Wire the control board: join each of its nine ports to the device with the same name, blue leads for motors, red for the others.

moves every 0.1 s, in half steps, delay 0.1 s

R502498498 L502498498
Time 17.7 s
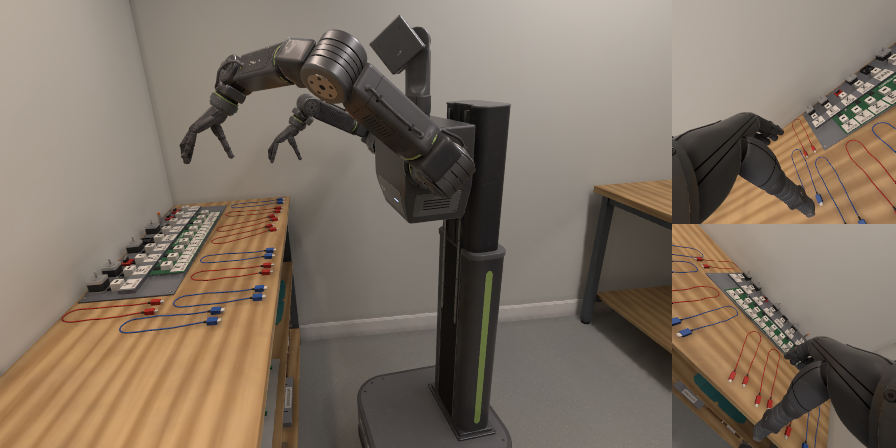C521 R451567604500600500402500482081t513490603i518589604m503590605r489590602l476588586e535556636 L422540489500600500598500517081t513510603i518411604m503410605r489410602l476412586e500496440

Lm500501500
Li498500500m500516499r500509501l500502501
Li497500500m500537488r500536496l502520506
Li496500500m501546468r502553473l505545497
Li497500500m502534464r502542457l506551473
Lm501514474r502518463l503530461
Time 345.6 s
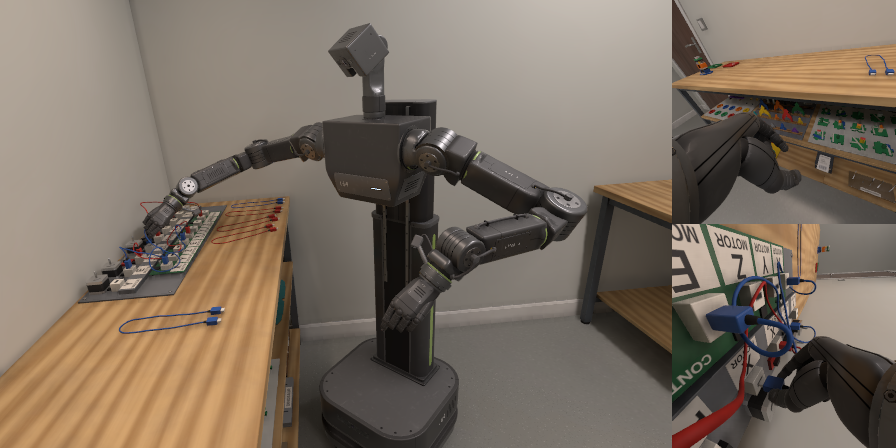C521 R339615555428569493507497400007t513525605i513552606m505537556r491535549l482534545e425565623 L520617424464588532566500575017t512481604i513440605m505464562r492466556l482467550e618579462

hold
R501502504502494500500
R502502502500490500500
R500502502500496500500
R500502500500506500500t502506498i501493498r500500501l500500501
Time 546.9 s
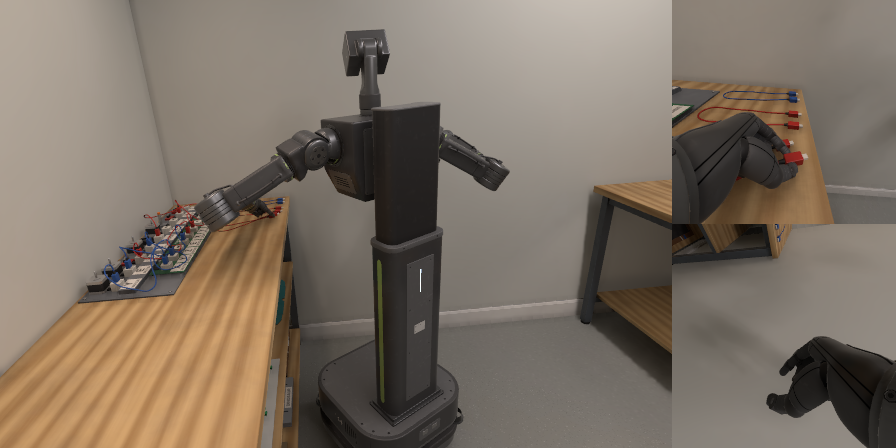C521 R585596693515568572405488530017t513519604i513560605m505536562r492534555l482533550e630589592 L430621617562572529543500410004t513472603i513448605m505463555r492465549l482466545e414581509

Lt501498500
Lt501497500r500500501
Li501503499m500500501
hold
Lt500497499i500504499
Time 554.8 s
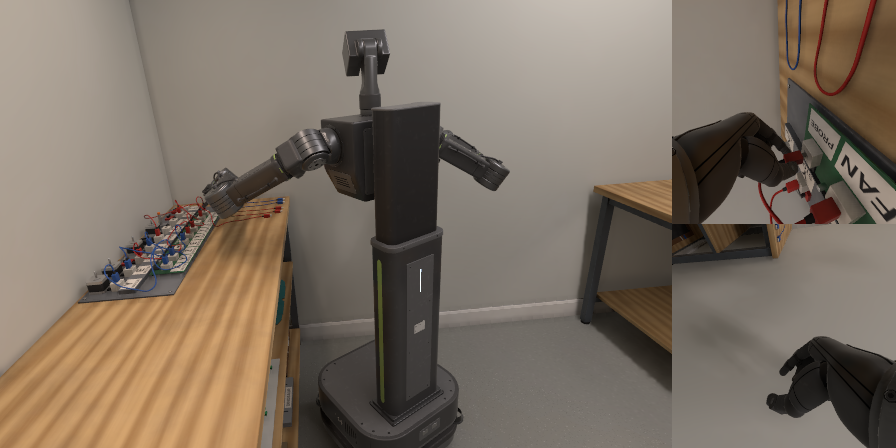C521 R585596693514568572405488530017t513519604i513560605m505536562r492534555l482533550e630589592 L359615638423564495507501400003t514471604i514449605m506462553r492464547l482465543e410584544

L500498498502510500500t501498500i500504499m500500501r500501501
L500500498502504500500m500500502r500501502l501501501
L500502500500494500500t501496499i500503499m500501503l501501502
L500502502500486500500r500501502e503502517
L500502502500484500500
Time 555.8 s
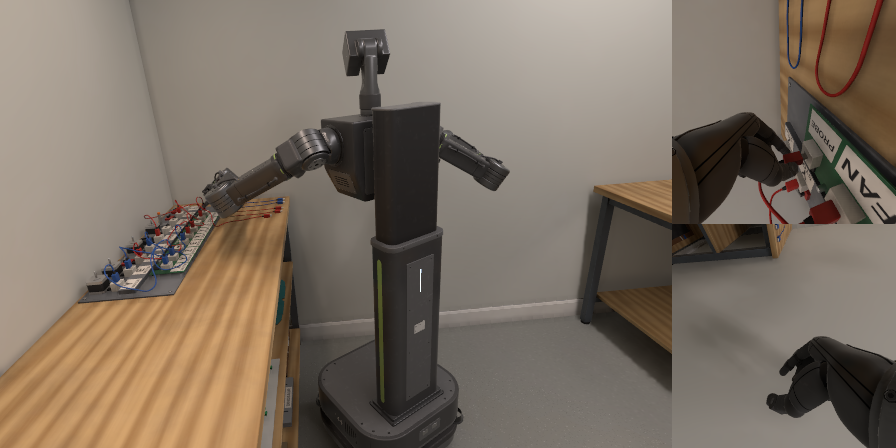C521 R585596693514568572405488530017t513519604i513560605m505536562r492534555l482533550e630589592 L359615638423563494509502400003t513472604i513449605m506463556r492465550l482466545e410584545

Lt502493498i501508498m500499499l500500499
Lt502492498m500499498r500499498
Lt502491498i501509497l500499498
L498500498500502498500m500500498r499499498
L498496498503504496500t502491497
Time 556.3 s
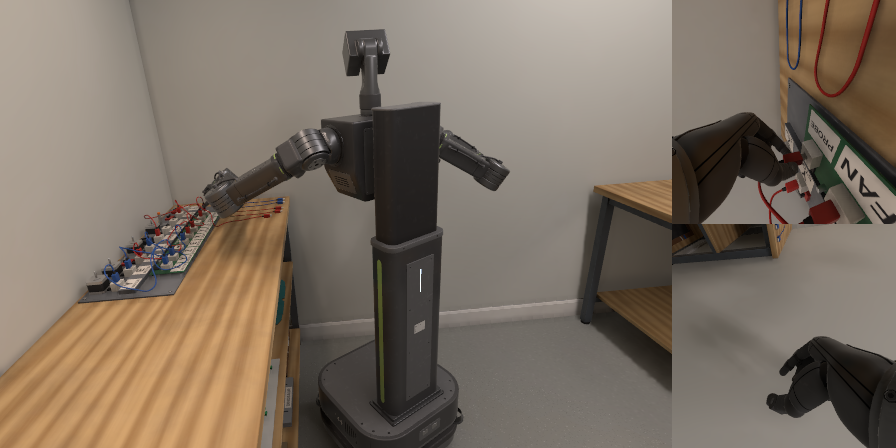C521 R586596693514568572405488530017t513519604i513560605m505536562r492534555l482533550e630589592 L359616638423563495508502400003t513471604i513449605m506462554r492464548l482466544e410584545

L496496499503504494500
L498496500
L498498500500504498500t502494498i501506498
L500498498500508500500t501497499i500503499m500500501r500501501l500500501
Lt501496499m500500502r500501502l500501502
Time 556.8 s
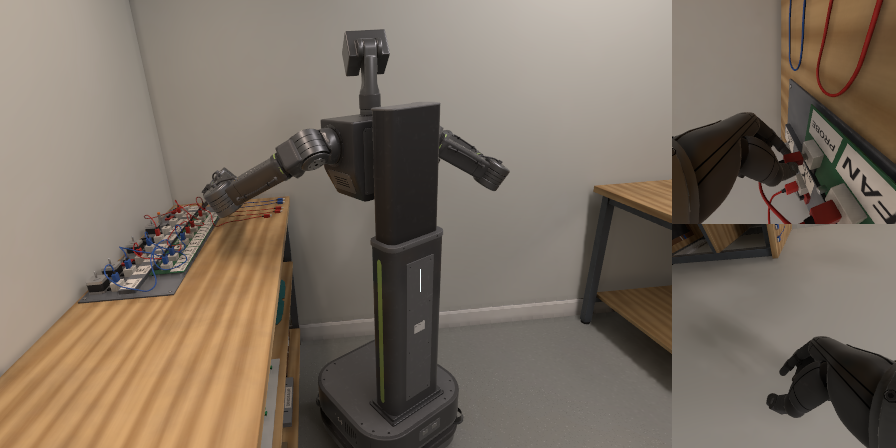C521 R585596693514568572405488530017t513519604i513560605m505536562r492534555l482533550e630589592 L359615638424565497506503400003t514472604i513450605m506463553r491464547l482465543e409583544

L500500498500500500500m500500503
L500502500500490500500r500501502
L502502502500484500500
L502502500
L500502498500496500500t502495499i501505499l501500501
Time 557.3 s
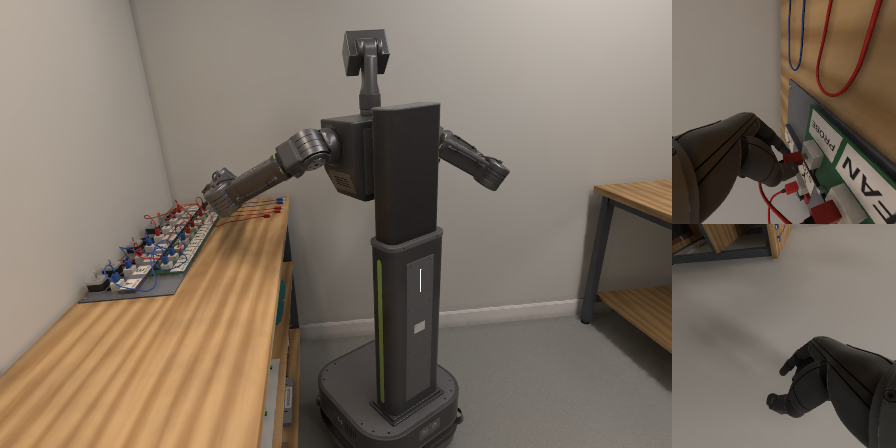C521 R585596693514568572405488530017t513519604i513560605m505536562r492534555l482533550e630589592 L359615638424565496508502400004t513472604i513449605m506463556r491465550l482466545e409583545

L500502498500504500500t502494498i501506498l501500500
Lt502493498i501507498m500500499r500499499
L500502498t502492498i501508497r500499498l500499499
Lt502491498i501509497m500500498l500499498
Lr500499498
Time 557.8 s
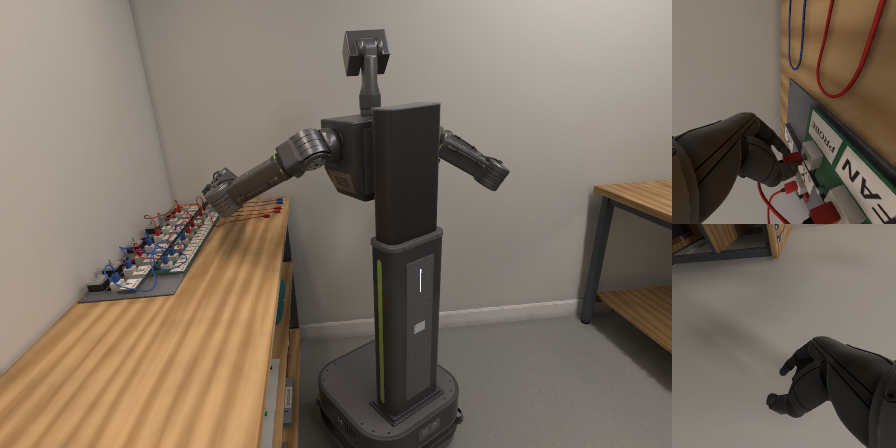C521 R585596693514568572405488530017t513519604i513560605m505536562r492534555l482533550e630589592 L359616638424565495508502400003t513472604i513449605m506463555r491465549l482465545e410583545

Lm500500498
hold
L498500498500502500500
hold
L498498498
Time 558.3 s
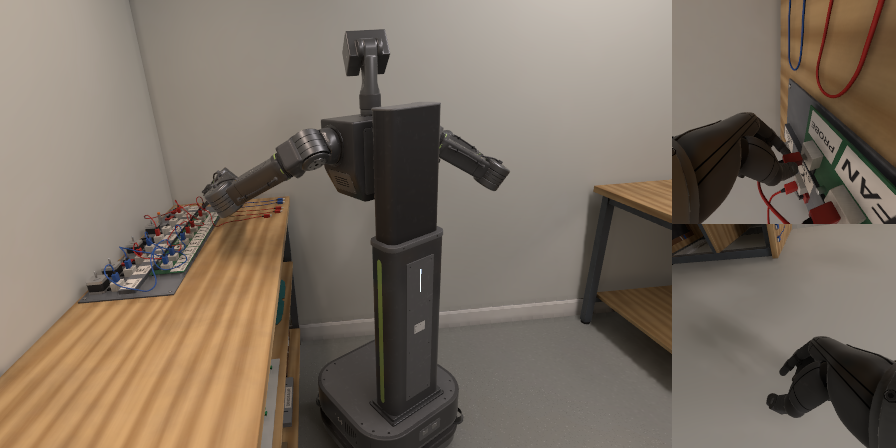C521 R585596693514568572405488530017t513519604i513560605m505536562r492534555l482533550e630589592 L359616638424565496508502400003t513472604i513450605m506463553r491464548l482465543e410583545

L500496498500502500500
hold
L500494498t503492498i501507498r500500499
Lt502495499i500504499m500500501
Lt501496499i500503499m500500502r500501501l500501501
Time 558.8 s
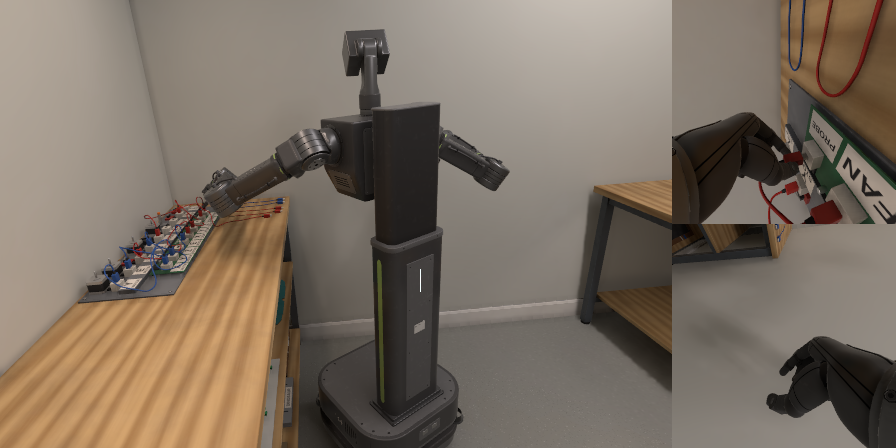C521 R585596693514568572405488530017t513519604i513560605m505536562r492534555l482533550e630589592 L359615638424565496507502400003t514472604i513449605m506463553r492464547l482465543e409583544

Lm499500503r500501502l500501502
Lr500501502
Lm500500502r500500502
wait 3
L501498496
L501498494498500498500
hold
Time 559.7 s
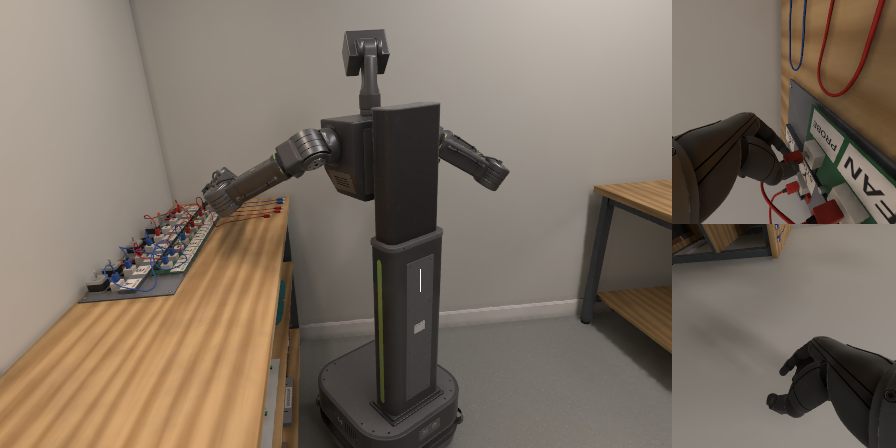C521 R585596693514568572405488530017t513519604i513560605m505536562r492534555l482533550e630589592 L359615638424565496507502400003t515472604i513448605m506463556r492465550l482466545e409583544

Lt499497499l501500501
L500500498
hold
L500502498500506500500
L501502496500510500500
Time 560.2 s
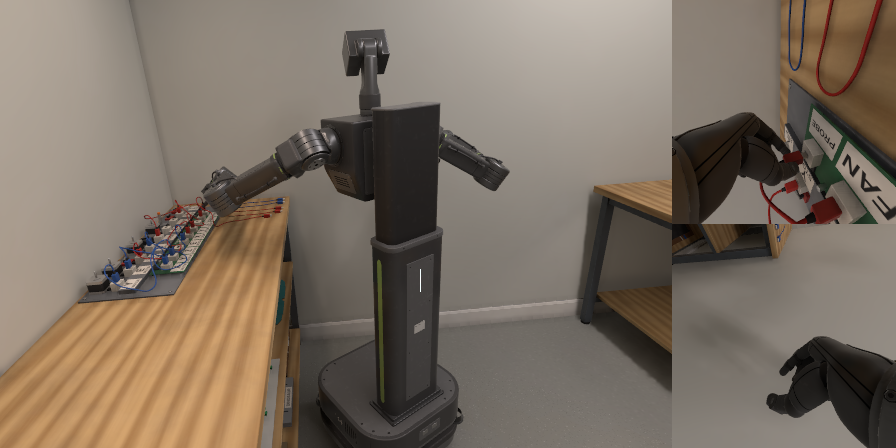C521 R585596693514568572405488530017t513519604i513560605m505536562r492534555l482533550e630589592 L359615638425566496507501400004t514472604i513449605m506463556r492465550l482466546e409583544

L501502496500506500500
L502502498500494500500
L502502500500486500500
L502502502500482500500
L500502500500490500500
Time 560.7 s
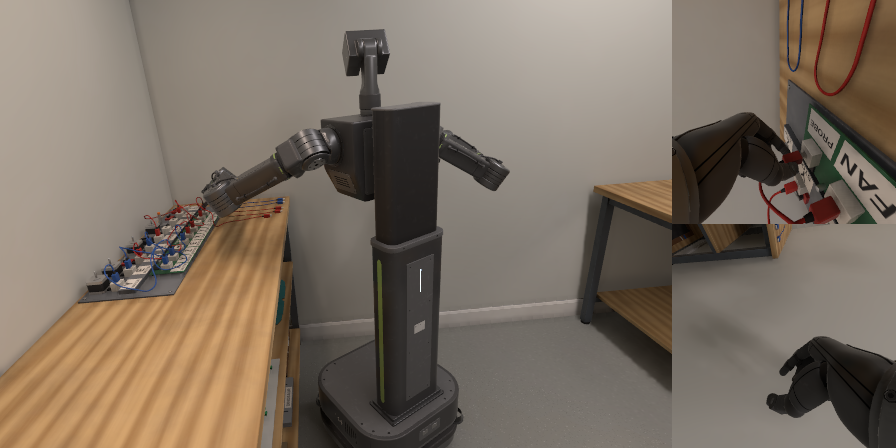C521 R585596693514568572405488530017t513519604i513560605m505536562r492534555l482533550e630589592 L359615638425566495508501400004t513472604i513449605m506463556r492465551l482466546e409583545

L500502498500500500500t501495499i501506499
L500500498500506500500t501494498i501507498r500500499l500500499
Lt501493498m500500499
Lt501492497i501508497m500500498r500499498l500500498
Lt501491497i501509497
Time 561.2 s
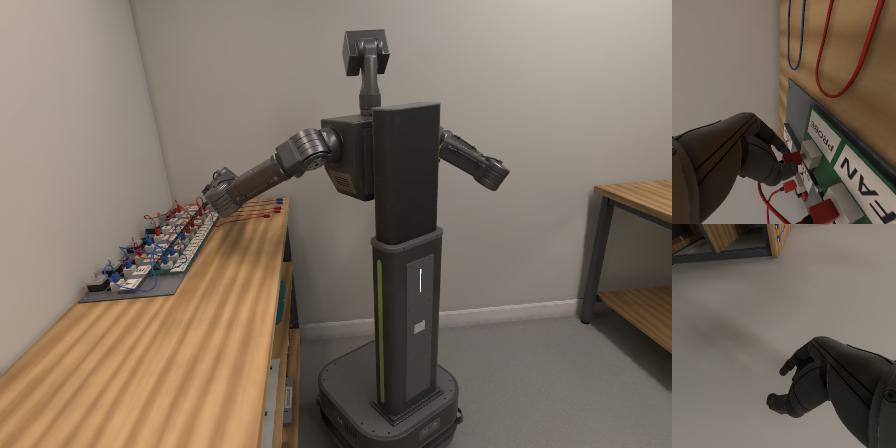C521 R585596693514568572405488530017t513519604i513560605m505536562r492534555l482533550e630589592 L359616638425566494509501400003t513472604i513449605m506463556r492465550l482466545e409583545

Lm500500498r500499498l500499499
Lt501494498i501506498l500499499
Lt501497499i501504499m499500500r500501500l500500501
L498498498500502500500m500500502r500501501
L498496498r500501502
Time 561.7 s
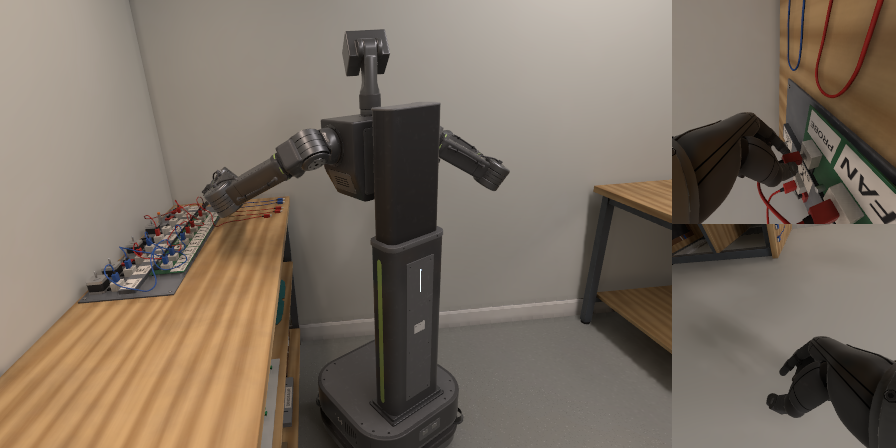C521 R585596693514568572405488530017t513519604i513560605m505536562r492534555l482533550e630589592 L359616638425566495508501400003t513472604i513449605m506463554r492464548l482465544e409583545

Li500504499m500500502l501500501
L500494498
hold
hold
L500498498
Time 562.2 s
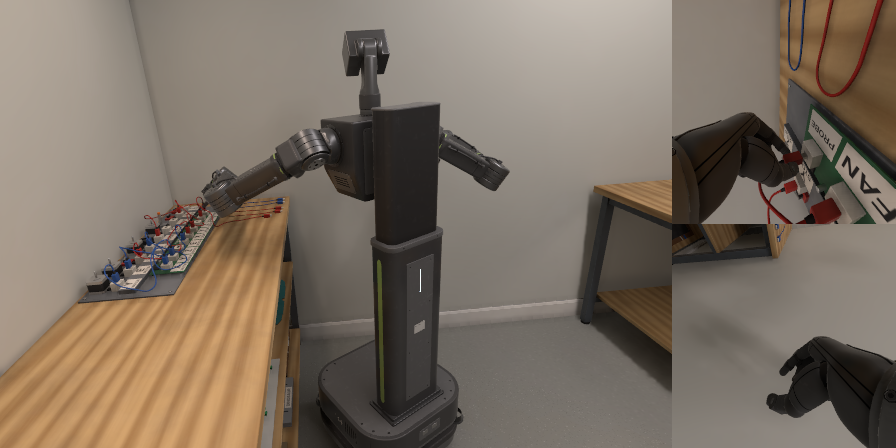C521 R585596693514568572405488530017t513519604i513560605m505536562r492534555l482533550e630589592 L359615638425566495507501400004t514472604i513449605m505463556r492465550l482466545e409583544

L500500498502504500500
L500502498502510500500
L500502498500508500500
L500502498500500500500
L502502500500490500500
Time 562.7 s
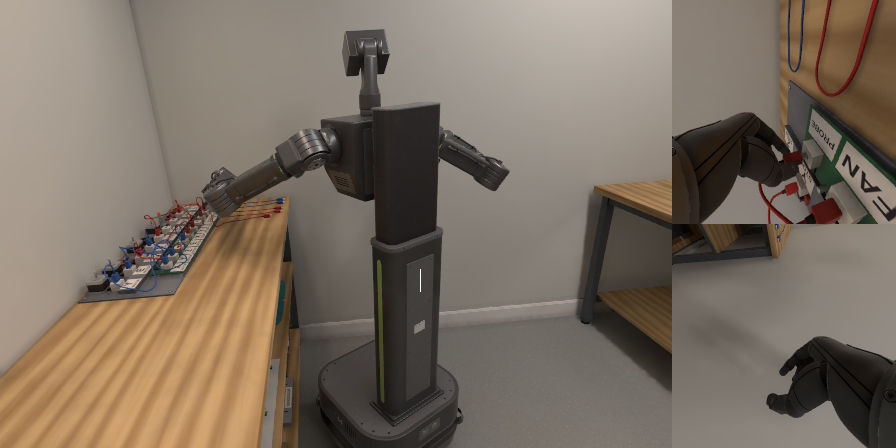C521 R585596693514568572405488530017t513519604i513560605m505536562r492534555l482533550e630589592 L359615638425566498504501400004t514472604i513449605m505463556r492465550l482466545e409583543

L502502500500484500500
L502502500500486500500
L500502498500496500500
L500502498500504500500i501505499
Lt500495499i501506498
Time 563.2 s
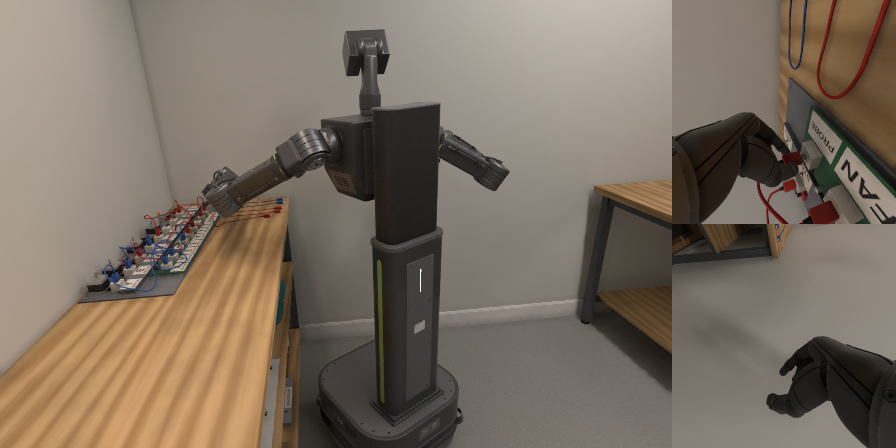C521 R585596693514568572405488530017t513519604i513560605m505536562r492534555l482533550e630589592 L359616638425566493511501401003t514472604i513449605m505463556r492465550l482466545e410584545

Lt500494499i501507498m500500499
Lt501493498i501508497r500500499l500500499
Lt501491498i501509498m500500498r500499498
Lt502490497i502509497l500500498
Lt502487496i502513495
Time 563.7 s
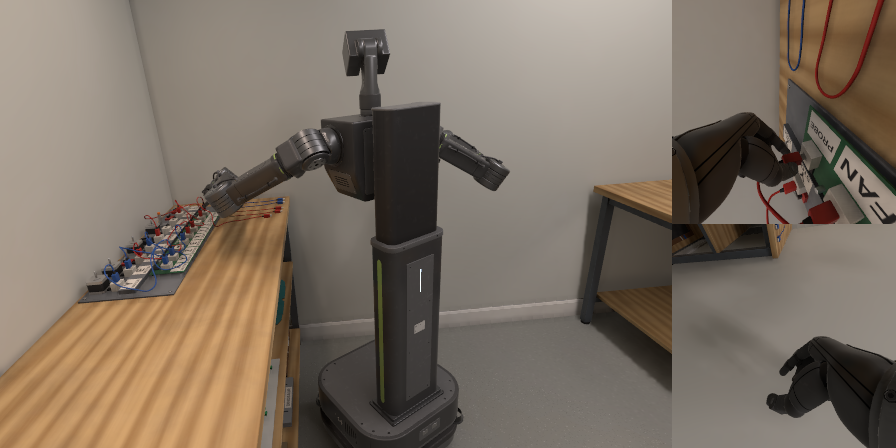C521 R585596693514568572405488530017t513519604i513560605m505536562r492534555l482533550e630589592 L359616638425566495508501400003t513472604i513449605m505463555r492465549l482466544e410584545

L498502498502498500500t503477490i504523489
L498502498504496501500t505469484i507530483
L498504498506496499500t505468483m500499499
L499504496508494499500i506530482r499500499l500499500
L499506496508494499500
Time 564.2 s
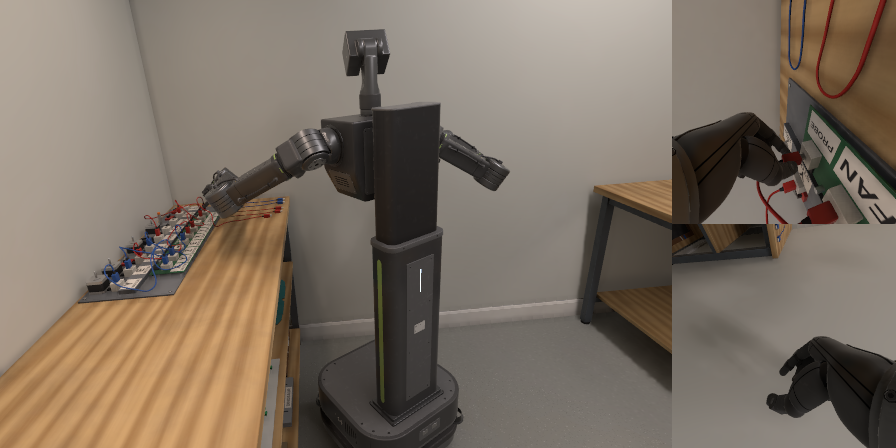C521 R586596693514568572405488530017t513519604i513560605m505536562r492534555l482533550e630589592 L359616638425566495510503401001t513470604i513450605m505463554r492464548l482466543e410584545

L498508498508492499500
L498508498508492501500
L498508498506492501500
L499508496
hold
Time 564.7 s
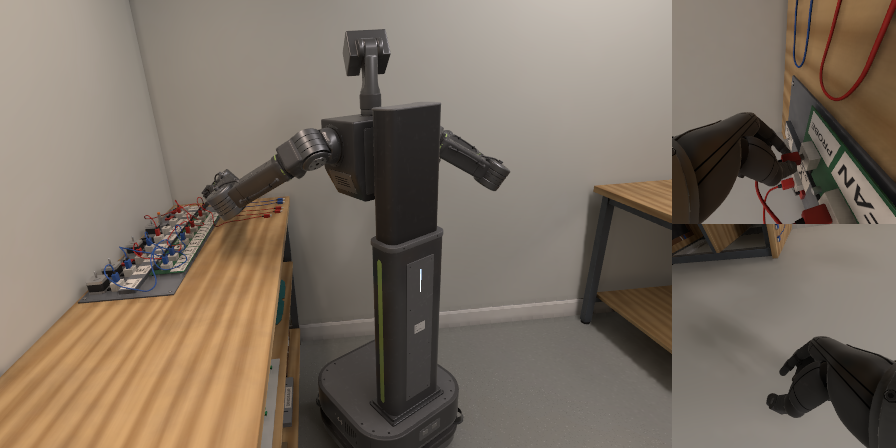C521 R586596693514568572405488530017t513519604i513560605m505536562r492534555l482533550e630589592 L359616638425566495514508401001t512470604i513450605m506462553r491464547l482465543e411586545

hold
hold
L496506497499502496500
L496506497497502493500
L494508497
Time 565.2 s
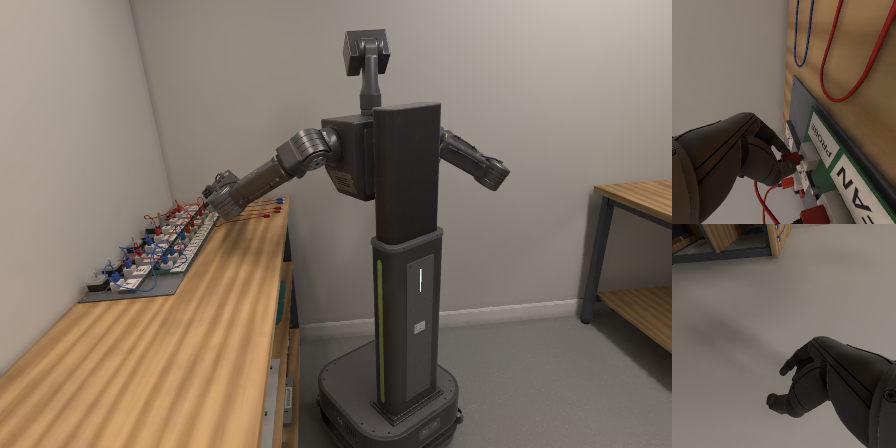C521 R586596693514568572405488530017t513519604i513560605m505536562r492534555l482533550e630589592 L359616638425566494515509402001t512470604i513450605m506462553r491464547l482465543e411586545

L494510497499500496500
L494512497500498498500
L497514495502496498500t508470484m500500499
L495514495
L495516495502496498500
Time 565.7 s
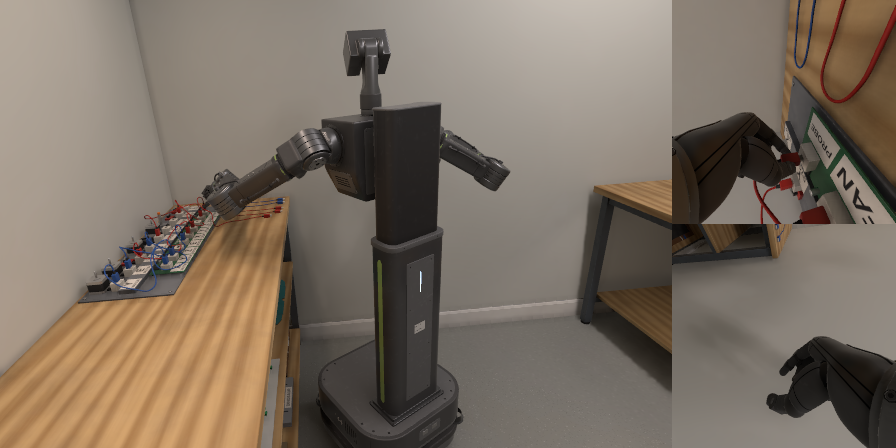C521 R586596693514568572405488530017t513519604i513560605m505536562r492534555l482533550e630589592 L359617638427568494515508402001t511470604i513450605m506462553r491464547l482465543e411586545

L495516495502496498500
L495518495502496498500
L495518495
L495520495
Lt510470484
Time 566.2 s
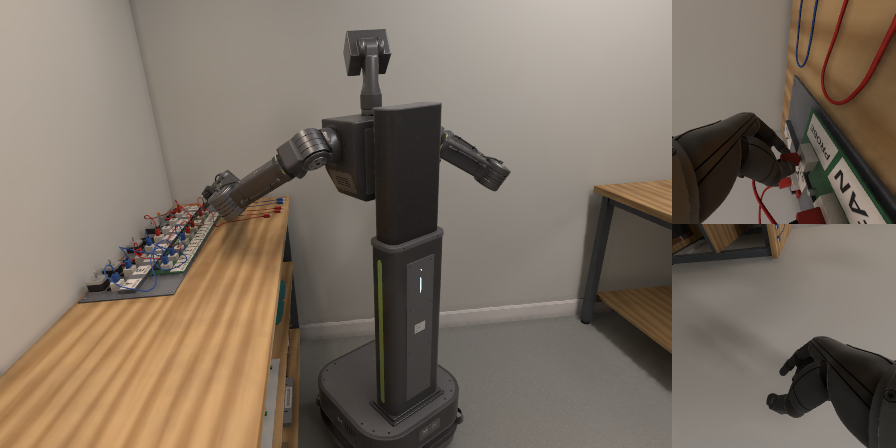C521 R586596693514568572405488530017t513519604i513560605m505536562r492534555l482533550e630589592 L359617638427568494517511402001t511469603i513450605m506462552r491464547l482465543e411587545

hold
hold
Lt511470484
Lt512470484
Lt513471484
Lt514471484
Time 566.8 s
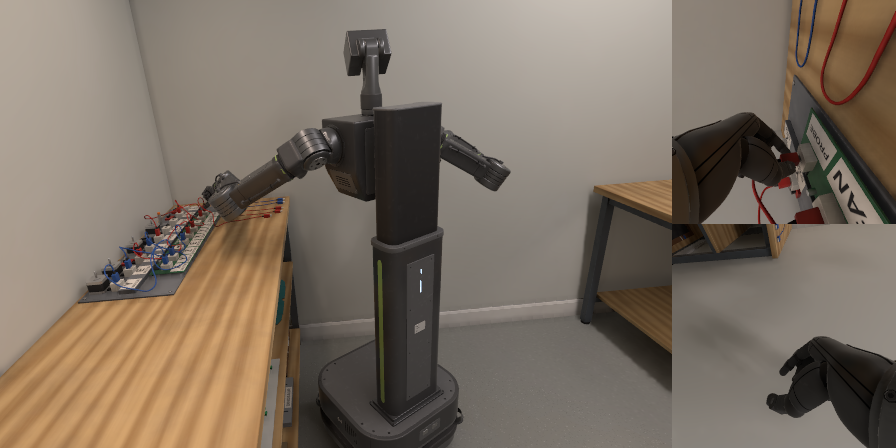C521 R586596693514568572405488530017t513519604i513560605m505536562r492534555l482533550e630589592 L359617638427568495517511402001t511469603i513450605m506462552r491464547l482465543e411587545

Lt514471484
Lt515471484
hold
hold
hold
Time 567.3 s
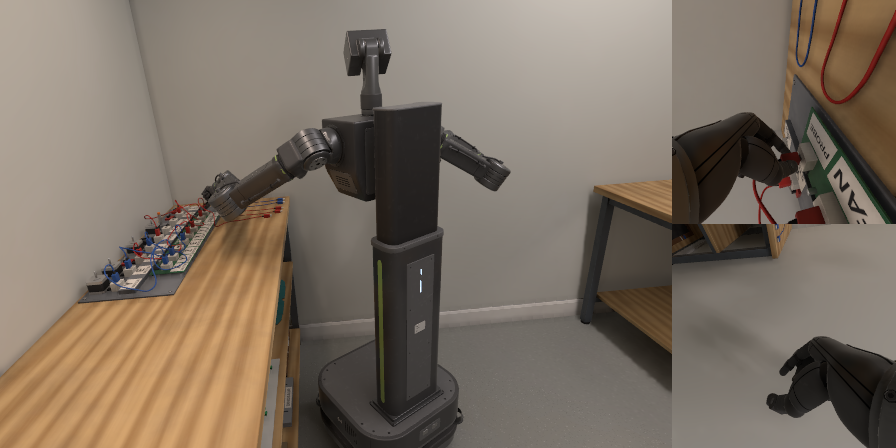C521 R586596693514568572405488530017t513519604i513560605m505536562r492534555l482533550e630589592 L359617638427568495517511402001t514470604i513450604m506462552r491464547l482465543e411587545

L494518497497502495500
L494518497495506493500
L492520497495506491500
L494522497497504493500
hold
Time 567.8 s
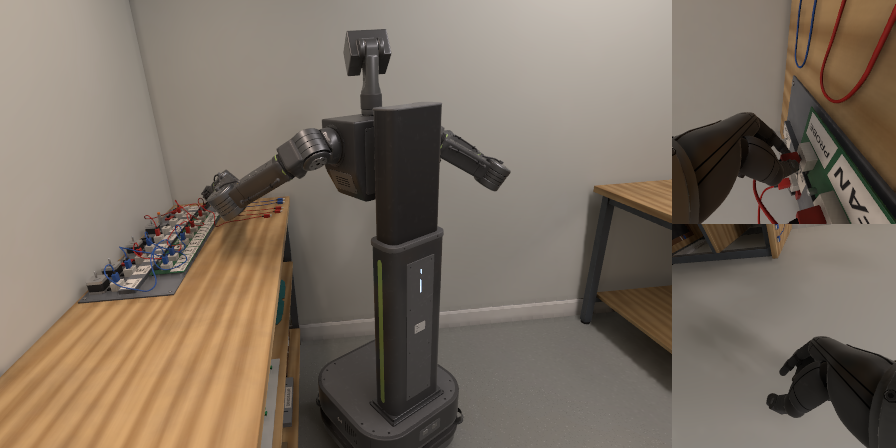C521 R586596693514568572405488530017t513519604i513560605m505536562r492534555l482533550e630589592 L359617638428569496515509401001t516470604i513450604m506462552r491464547l482465543e411586545

L494524497
hold
hold
L492522497490504488500
L490522498483510481500
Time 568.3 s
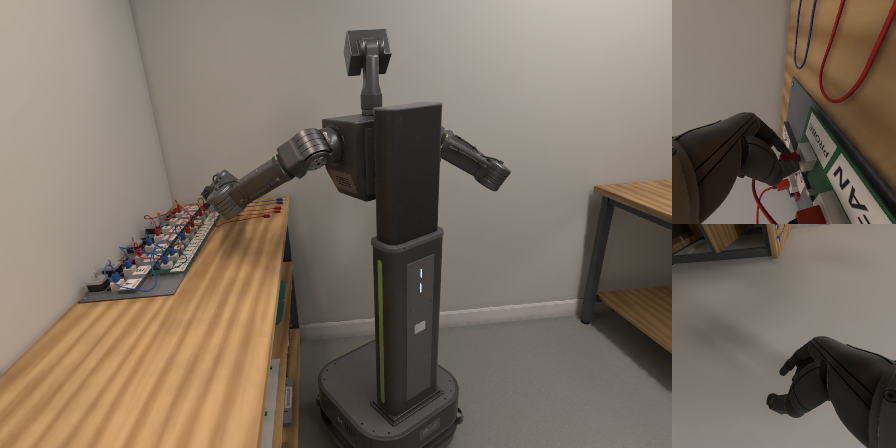C521 R586596693514568572405488530017t513519604i513560605m505536562r492534555l482533550e630589592 L359618638429570496514508401001t516470604i513450604m506462552r491464547l482465543e411585545

L490522498483510481500
L492524497
L494526497
hold
L494526497
